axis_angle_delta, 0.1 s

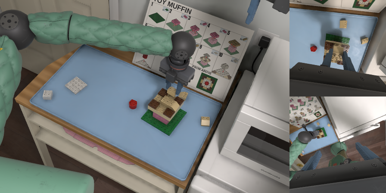R 519 -429 581, 0 0 -100, -48 -88 0, 110. L 663 -235 145, 0 0 -100, -45 -89 0, 31. Camera -105 -216 1079, 60 6 -79, 17 -98 5

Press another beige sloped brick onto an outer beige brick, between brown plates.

right position: 0.0 0.0 0.0
left position: 0.0 0.3 0.0; rotation: 0.03 0.03 1.00 2.0; gripper: 2.0
